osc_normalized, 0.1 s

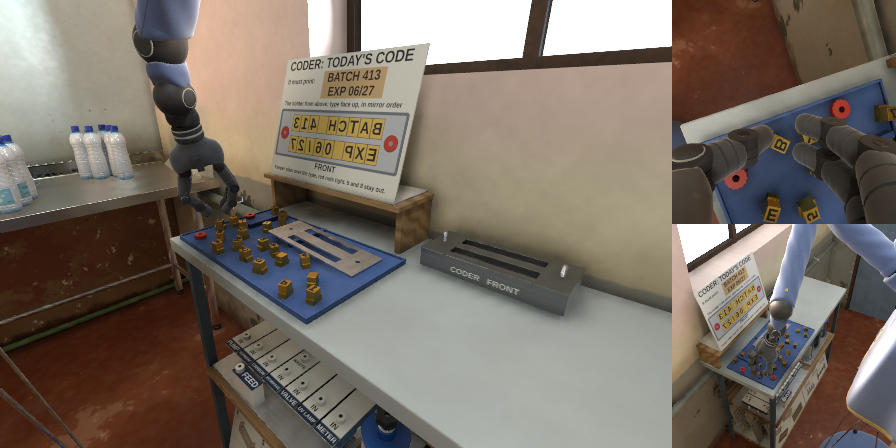R 571 188 67, 24 21 -95, 95 -28 18, 19, tips 0 -21 177, 15 20 178, -15 20 178. Base. Camera 313 -606 320, 58 73 -36, 78 -63 -2

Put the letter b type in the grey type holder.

[-0.003, 0.001, -0.018, 0.000, 0.000, 0.000, 0.75, 0.000, 0.000, 0.000, 0.000, 0.000, 0.000, 0.000, 0.000, 0.000, 0.000, 0.000, 0.000]
